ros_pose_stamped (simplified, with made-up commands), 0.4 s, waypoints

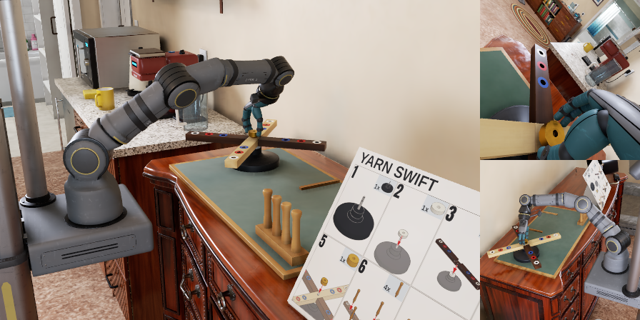R 547 119 114, 0 0 -100, -16 99 0, 41, tips 13 13 105, 17 66 106, 3 66 105. Base. Camera -118 -1275 565, 38 86 -33, 91 -41 -2
pose: {position: {x: 0.5472, y: 0.1190, z: 0.1135}, orientation: {x: -0.081, y: 0.997, z: 0.002, w: 0.002}}
gripper: {position: 0.0406}
thumb: {thumb_x: 0.0130, thumb_y: 0.0126, thumb_z: 0.1048}
index: {index_x: 0.0173, index_y: 0.0659, index_z: 0.1058}
middle: {middle_x: 0.0032, middle_y: 0.0656, middle_z: 0.1050}
base: {forward: 0.0000, left: 0.0000, turn_left: 0.000}

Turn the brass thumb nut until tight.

pose: {position: {x: 0.5467, y: 0.1181, z: 0.1119}, orientation: {x: -0.198, y: 0.980, z: 0.001, w: -0.003}}
gripper: {position: 0.0410}
thumb: {thumb_x: 0.0129, thumb_y: 0.0120, thumb_z: 0.1048}
middle: {middle_x: 0.0032, middle_y: 0.0657, middle_z: 0.1050}
